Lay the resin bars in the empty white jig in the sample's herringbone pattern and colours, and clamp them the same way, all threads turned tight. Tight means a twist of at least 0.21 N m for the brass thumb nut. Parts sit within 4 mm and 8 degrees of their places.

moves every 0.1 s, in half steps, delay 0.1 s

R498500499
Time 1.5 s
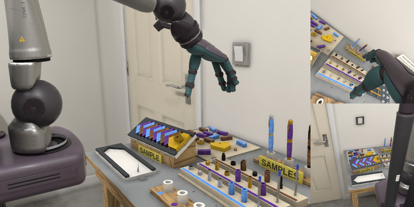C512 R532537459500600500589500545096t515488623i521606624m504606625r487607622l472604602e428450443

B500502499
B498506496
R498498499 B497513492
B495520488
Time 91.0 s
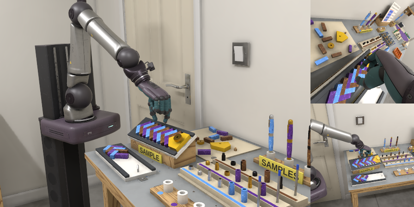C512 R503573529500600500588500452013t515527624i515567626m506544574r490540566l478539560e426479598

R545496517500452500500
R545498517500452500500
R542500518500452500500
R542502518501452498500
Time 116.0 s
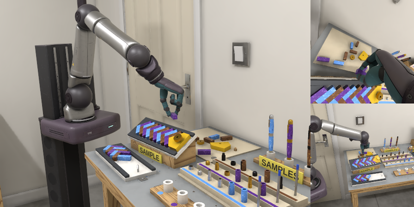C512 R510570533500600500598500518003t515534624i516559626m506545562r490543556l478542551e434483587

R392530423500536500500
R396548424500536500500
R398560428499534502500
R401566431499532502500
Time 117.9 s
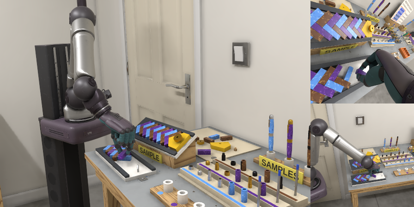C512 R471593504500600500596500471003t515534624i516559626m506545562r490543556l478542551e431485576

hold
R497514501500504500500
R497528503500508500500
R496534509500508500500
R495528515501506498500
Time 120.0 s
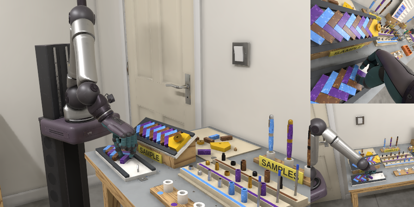C512 R471595511500600500594500467010t515529624i515565625m507543571r490541564l478540557e429483580

R565422530500478500500m500500502
R586428542500470500500m500500502r500499501l501500501
R599432547500464500500
R606434552500462500500l501499501
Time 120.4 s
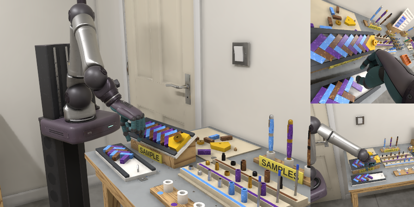C512 R483582516500600500598500479010t515529624i515565625m507543573r490540566l478540559e429481586

R608438553500462500500
R610444554500462500500
R613462556500460500500
R618482555500458500500
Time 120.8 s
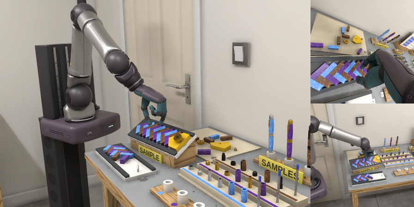C512 R502572525500600500600500502011t515529624i515565625m507543574r490540566l479539560e432482587

R618508555501458498500e562526472
R613530556501460498500
R608550553501462498500
R602564551501464498500
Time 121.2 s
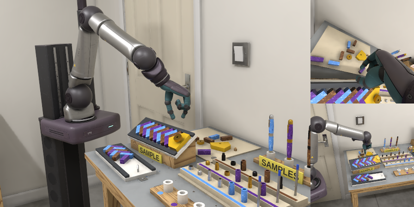C512 R522574534499600500596500526011t515529624i515565625m507543574r490540566l479539560e443487582

R598572547501466498500
R592574544501468498500
R585570541498470499500
R577568538498472499500
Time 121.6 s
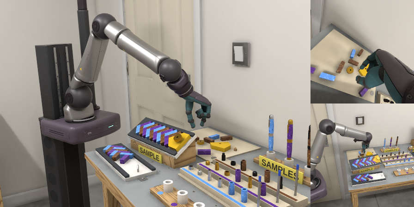C512 R539586542499600501589500545011t515529624i515565625m507543574r490540566l479539560e456496575

R559556530499478497500
R533534519501488498500
R512512507
hold
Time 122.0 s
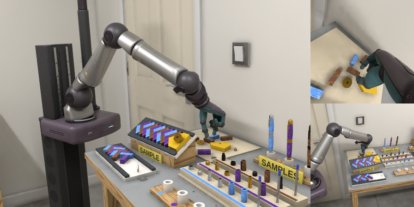C512 R549595547500600500583500555011t515529624i515565625m507543574r490540566l479539560e463502572

hold
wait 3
R494498498
hold
hold
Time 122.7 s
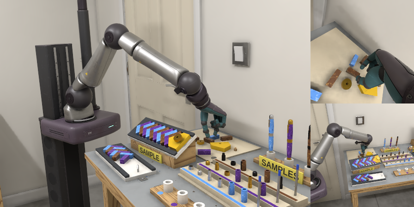C512 R549595547500600500583500555011t515529624i515565625m507543574r490540566l479539560e463502572

hold
hold
R497518501
R497534501t500505500i500496500
R498536499
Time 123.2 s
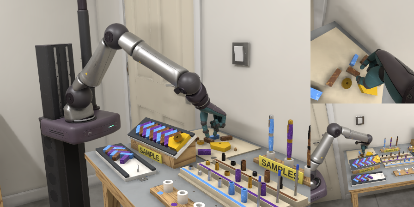C512 R549597547500600500583500556010t515529624i515565625m507543574r490540566l479539560e464503571

R498522499t500505500i500496500
Rt500505500i500496500
Rt500501500i500496500
Rt501504499i501496499
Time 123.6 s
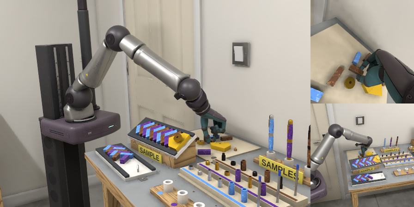C512 R549601547500600500583500556003t515534625i515561626m507543574r490540566l479539560e464504570

Rt501509497i501492497m500500498r500500497l500500498
Rt502514495i502489495m500500497
Ri502489496m500500497r500500497l501500497
R498482499t501513496i502488496m500500497r500500497
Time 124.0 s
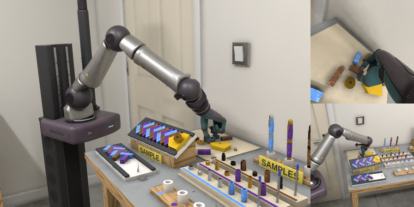C512 R549601547500600500583500556001t515535624i516560625m507544571r490540563l479539557e464504570

R496452498t501512496m500500497r500500497l501501497
R487428494500508500500i502487496m500500497r500500497e480468526
R472418488500522500500
R460426481500536500500m500500497r500501497l500500498
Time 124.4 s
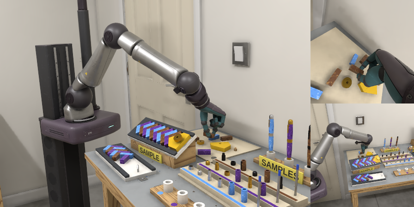C512 R547591546500600500586500552001t515535624i516560625m507544568r490540560l479540554e461500574

R451440472500544500500
R448452469500546500500m500500497l500500498
R446460468500548500500m500500497r499501498l500501498
R447462471500548500500
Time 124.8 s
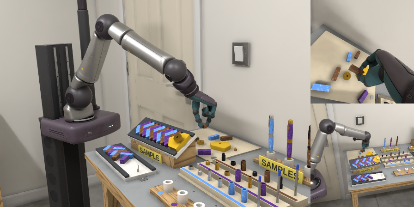C512 R539582541500600500596500527002t515535624i516560625m507544564r490541557l479540552e452491580

R447462472500548500500m500501499r500501499
R447462471500548500500
R447462471500548500500r500502499l500501500
R447462471500548500500
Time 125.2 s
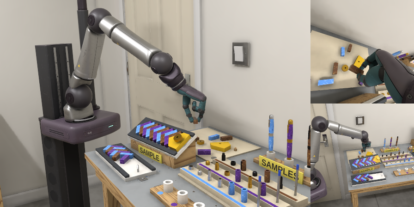C512 R531576536500600501600500499002t515535624i516560625m507545563r490542556l479541551e445486587

R447462471500548500500
R447468471499548502500
R445476470499550502500
R447484471499550502500
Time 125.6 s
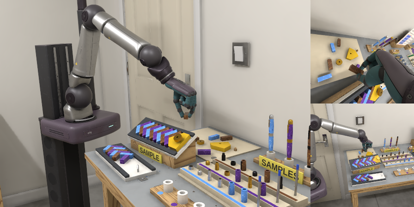C512 R522571531500600501595500470002t515535624i516560625m507545563r490543556l478542551e438482593

R447490471498548499500
R447494471498548499500
R447496471500548500500
R447498471500548500500
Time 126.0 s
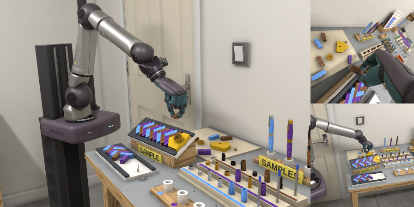C512 R513569526500600500583500444002t515535624i516560625m507545563r490543556l478542551e435481598

R447498471500548500500
R447502471500548500500
R447506472500550500500
R447512471500550500500e520506528
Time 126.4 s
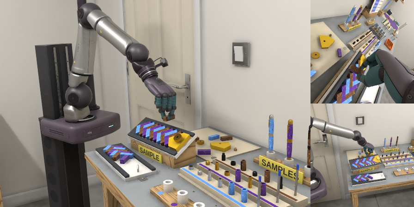C512 R504570521500600500563500423002t515535624i516560625m507545563r490543556l478542551e434480602

R447518471499550502500
R447524471499548502500
R447528471499548502500
R445532470500548500500
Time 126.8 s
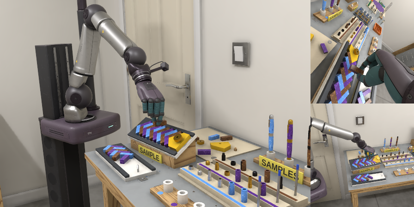C512 R496574516500600500538500408002t515535624i516560625m507545563r490543556l478542551e440482607

R445536470500548500500
R447538471498550499500
R447540471498550499500
R447544472500548500500
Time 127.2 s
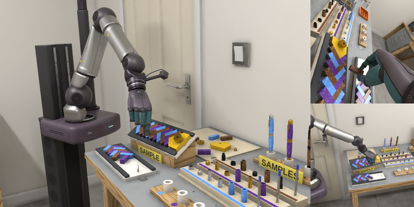C512 R487580510500600500510500400002t515535624i516560625m507545563r490543556l478542551e451486609

R447548472500548500500
R445552470499548502500
R445554470499548502500
R456544476500540500500
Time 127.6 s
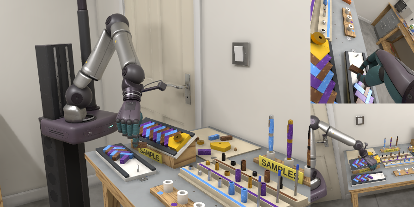C512 R478589505500600500481500402002t515535624i516560625m507545563r490543556l478542551e464494608

R471526485500524500500
hold
hold
hold
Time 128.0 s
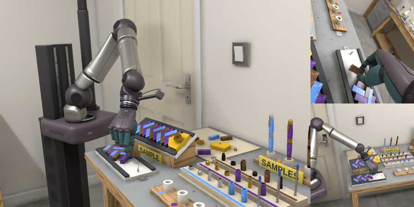C512 R475593504500600500471500404002t515535624i516560625m507545563r490543556l478542551e468497607

hold
R499514502500498500500
R497528503500494500500
R492534508
R486528512500494500500
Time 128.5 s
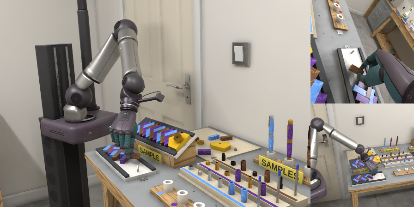C512 R475596504500600500473500404002t515535624i516560625m507545563r490543556l478542551e469498606

R479516513
R475508513
R474504510501500498500
R476502509t501509498i501490497
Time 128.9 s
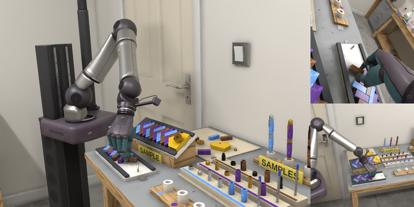C512 R471599506500600500475500403002t515535624i516560625m507545563r490543556l478542551e468497606

R482502505t500503499i500497499
Rt500499500i500501500
Rt500497500i500503500
Rt500497500i500503500
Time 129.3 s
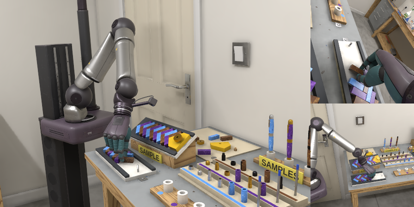C512 R469599507500600500474500403005t515533624i516562625m507545563r490543556l478542551e467496606

hold
Rt500498500m500499503r500499502l500499501
Rm500500504r500498506l500499503
Rt501498500m500498505r500499505l500499503
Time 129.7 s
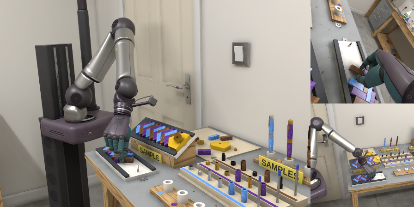C512 R469599507500600500474500403008t515530624i515564625m507544566r490542558l478541552e467496606

R497484501m499499507r500499503l501498505
R497458501t500499500m499500505r500500502l500499503
R511434509500496500500t500497500i500503500m500501504r500500502l500500503
R535426524500490500500m500500502r500500502l500500502
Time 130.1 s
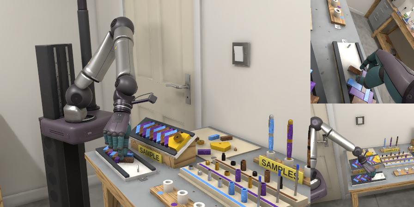C512 R470593507500600500475500403011t515529624i516565625m506543572r490541562l478540557e464494609

R561430540500482500500m500500502r500500502l501499502
R583436551500476500500r500500502l501500501
R595440558500472500500l501500501
R600440561500470500500r500499501l500500501
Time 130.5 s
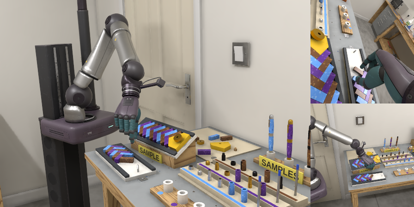C512 R480583514500600500485500401013t515527624i516567625m506543574r490541565l479539559e459491615

R601442563500470500500r500499501
R601444563500470500500
R603456564500470500500
R607474566501468498500
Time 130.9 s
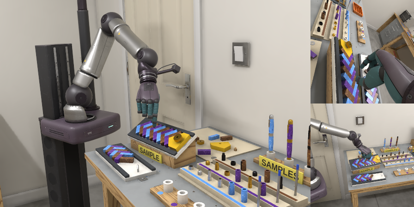C512 R500573526500600499505500400014t515527624i516567625m506543574r490540566l479539560e452489624

R607496566501468498500
R606518568501468498500e522516514
R605536565500468500500
R603548564500470500500
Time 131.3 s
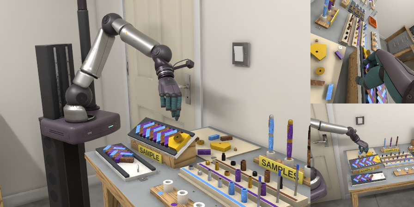C512 R519574537500600500524500403014t515527624i516567625m506543574r490540566l479539560e455491626

R600554561500470500500
R597558562501470498500
R596556561501470498500
R591554557501472498500
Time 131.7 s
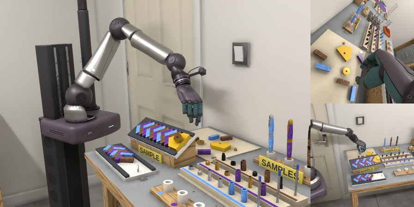C512 R537584548500600500541500409014t515527624i516567625m506543574r490540566l479539560e463496627

R584554554501476498500
R577556549501478498500
R559548539501482498500
R534530521
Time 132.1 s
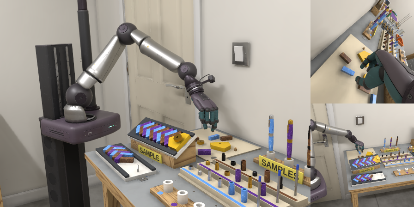C512 R551594557500600500553500415014t515527624i516567625m506543574r490540566l479539560e470502626

hold
hold
hold
R498516499500498500500
R498532499t500505500i500495500
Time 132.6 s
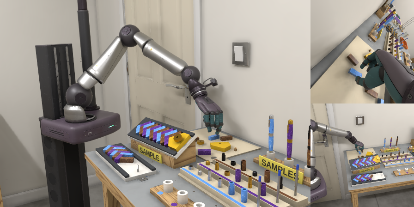C512 R553595558500600500555500416014t515527624i516567625m506543574r490540566l479539560e472503626

R498534499
R497520501t500505500i500495500
Rt500504500i500495500
Rt500504500i500495500
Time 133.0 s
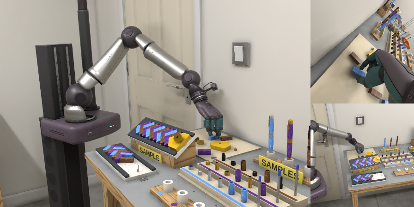C512 R553600558500600500555500417006t515532624i516562626m506543574r490540566l479539560e473505626

Rt500504500i501495500
R496500498t500503499i501496499
Rt500508497i501492497m500500498r500500498l500500498
Rt501512496i502487495m500500497r500500497l501500497
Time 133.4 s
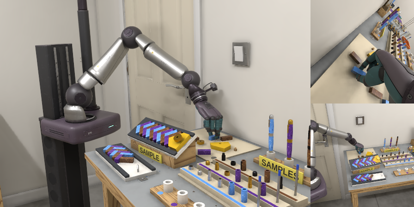C512 R553600558500600500555500417003t515533625i516560626m506543574r490540566l479539560e473505626

R498482499t501513496m500500497r500500497
R496454498t501513496m500500497r500500497l501501497
R486428492500498500500m500500497r500500497
R466416477500492500500m500500497r500500497l500500498
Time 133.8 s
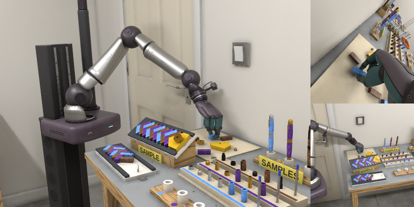C512 R553597557500600500555500417002t515534624i516559625m506544570r490540562l479540556e471502625

R442418457500486500500t502513496m500500497r500500497l500500498
R420424439500480500500
R405432428500478500500m500500497r500501498l500501498
R397436425500476500500
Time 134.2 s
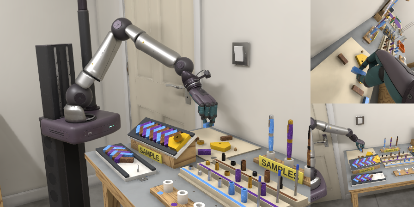C512 R543583550500600500562500422002t515534624i516559625m506544567r491540559l479540553e458491616

R397438425500476500500m500500497r499501498l500501498
R397438425500476500500
R394446422500474500500
R391462420500474500500m500501499r500502499l500501499
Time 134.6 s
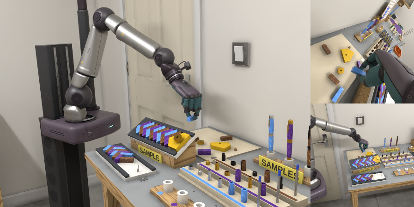C512 R526573537500600500573500431002t515534624i516559625m507544563r490541556l478541551e441482605

R388480417500472500500
R388496417500472500500
R388514417500472500500e477498457
R392536418500474500500
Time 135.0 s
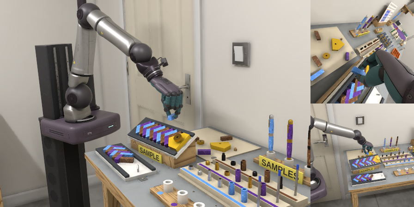C512 R510570525500600500582500442003t515534624i516559625m507545563r490543556l478542550e433480598

R396554422500476500500
R400564424500476500500
R401566427500476500500
R404564430498476499500
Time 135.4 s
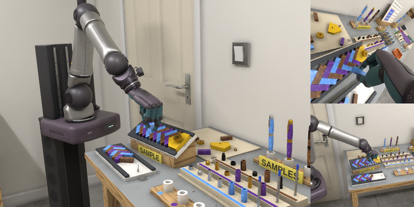C512 R490579509500600501590501456003t515534624i516559625m507545563r490543556l478542550e433483585

R410562435498478499500
R417562440498480499500
R437550453500484500500
R462530473
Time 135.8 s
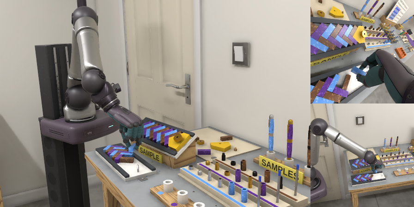C512 R475590498500600500595500468003t515534624i516559625m507545563r490543556l478542550e433487572

R484512491
hold
hold
hold
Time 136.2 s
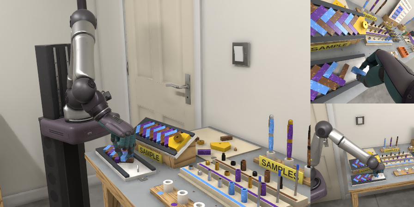C512 R472593496500600500596500471003t515534624i516559625m507545563r490543556l478542550e433488570

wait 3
R500498504
hold
Rt503513496
hold
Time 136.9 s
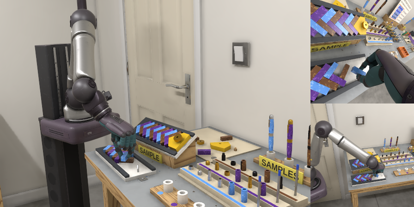C512 R472592496500600500596500471003t516534624i516559625m507545563r490543556l478542550e433488570

hold
R497514501500506500500
R497528501500510500500
R496534509500512500500e509504495
